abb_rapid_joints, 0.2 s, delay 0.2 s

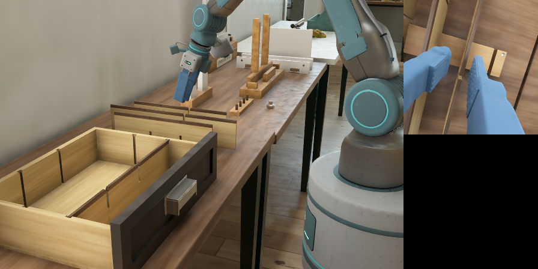R joints 36 25 105 13 32 148, 534 -326 930, 32 -8 -94, -23 -97 0, 26. Torso joints 103. Base. Camera 278 1040 1328, 14 -93 -35, -99 -15 0
MoveAbsJ [35.8,25.4,104.8,13.1,32.4,147.6], vmax, fine, tool0;
g_MoveTo 26.0;
Set_torso [103.0];
Set_base [0.0,0.0,0.0];

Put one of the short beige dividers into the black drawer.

MoveAbsJ [35.4,29.5,104.3,15.1,29.1,146.3], vmax, fine, tool0;
Set_base [0.2,0.2,0.0];
